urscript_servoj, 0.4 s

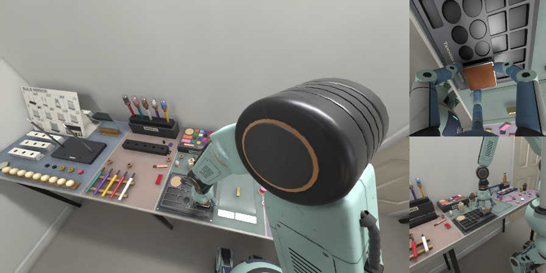R joints -45 27 129 -14 20 104, 243 271 42, -1 0 -100, 70 -71 -1, 65, tips 0 -40 146, 35 20 146, -36 20 146. Torso joints 284. Base. Camera 49 224 713, 65 12 -75, 18 -98 0
servoj([-0.7909, 0.4703, 2.2471, -0.2520, 0.3485, 1.8132])
rq_move(138)
set_thumb([0.000, -0.040, 0.146])
set_index([0.035, 0.020, 0.146])
set_middle([-0.036, 0.020, 0.146])
set_torso([0.284])
set_base([0.000, 0.000, 0.0000])

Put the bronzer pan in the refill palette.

servoj([-0.7893, 0.5039, 2.2402, -0.2713, 0.3223, 1.8321])
rq_move(165)
set_thumb([0.000, -0.034, 0.145])
set_index([0.028, 0.015, 0.144])
set_middle([-0.027, 0.014, 0.144])
set_base([0.000, 0.000, -0.0001])
